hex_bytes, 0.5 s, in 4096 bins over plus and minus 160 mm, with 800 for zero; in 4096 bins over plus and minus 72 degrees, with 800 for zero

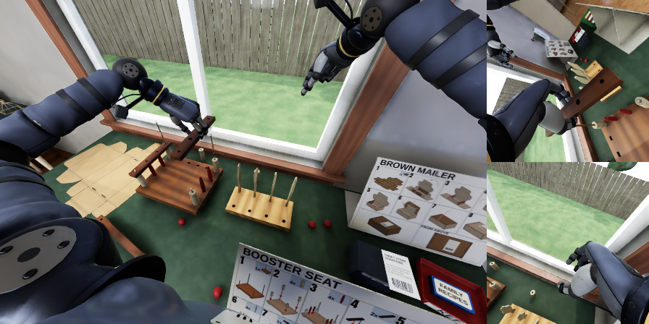R 180 188 492, -35 92 15, 31 -4 95, 25, tips 15 19 124, 15 74 125, 6 43 74, -10 40 66, -22 39 60. L -161 327 456, 13 95 27, -96 4 29, 31, tips 15 -25 124, 24 -70 125, 7 -70 125, -10 -43 56, -22 -42 51. Base. Head 24 46. Camera 680, 0 71 70, 100 0 0

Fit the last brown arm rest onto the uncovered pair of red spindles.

800800800800800800BC58008008008008008008008008008008008008008008008AD8519C6817802849D627F587B8257FD7C18078067CA812800800800800800800800800800800800
